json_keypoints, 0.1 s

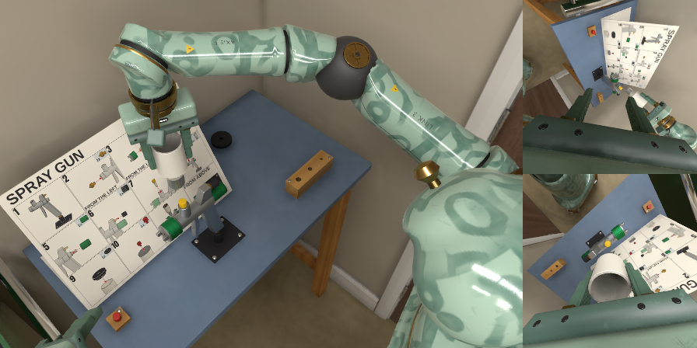R 600 -101 318, 0 -1 -100, 59 80 -1, 53. L 476 196 325, 39 -66 -64, 59 -35 73, 60. Base. Camera 200 260 905, 32 -54 -78, -86 -51 0
{"right": {"points": [600.8, -100.2, 438.2, 578.6, -130.8, 318.5, 622.3, -71.7, 317.9]}, "left": {"points": [428.4, 274.6, 402.2, 499.2, 181.4, 354.2, 452.1, 209.6, 296.3]}, "base": [0.0, 0.0, 0.000]}

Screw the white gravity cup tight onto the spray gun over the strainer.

{"right": {"points": [599.9, -97.6, 437.6, 580.1, -126.0, 317.6, 620.6, -70.2, 317.5]}, "left": {"points": [428.2, 274.1, 402.3, 499.0, 180.9, 354.4, 451.9, 209.1, 296.5]}, "base": [0.1, -0.1, 0.000]}
